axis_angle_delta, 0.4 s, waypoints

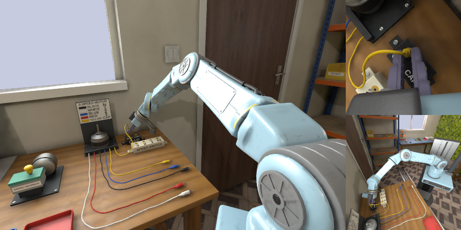R 656 -430 63, 62 20 -76, 29 -96 -1, 10. Base. Camera 166 226 431, 34 -87 -35, -93 -36 -3

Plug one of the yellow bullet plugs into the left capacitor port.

position: -0.1 0.0 -1.2; rotation: -0.16 0.98 0.08 0.4; gripper: 0.6
base: 0.0 0.0 0.0
